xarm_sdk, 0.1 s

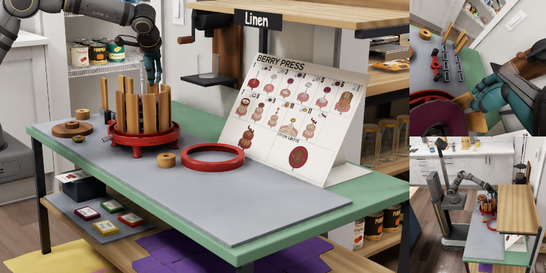R 550 -92 189, -2 -2 -100, 77 64 -3, 14, tips 12 27 105, 18 54 105, 3 53 106. Base. Camera -362 -1557 558, 57 76 -30, 80 -60 0
arm.set_servo_cartesian([549.8, -92.2, 189.2, -178.1, 0.2, 129.9])
arm.set_gripper_position(146)
arm.move_thumb(12.2, 26.9, 105.1)
arm.move_index(17.5, 53.9, 105.2)
arm.move_middle(2.7, 53.0, 105.7)
base.move(0.0, 0.0, 0.0)

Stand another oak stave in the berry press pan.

arm.set_servo_cartesian([559.4, -60.9, 208.9, -178.2, 0.2, 126.3])
arm.set_gripper_position(275)
arm.move_thumb(12.3, 19.6, 105.1)
arm.move_index(17.5, 58.7, 105.2)
arm.move_middle(2.7, 58.4, 105.7)
base.move(0.0, 0.2, 0.0)
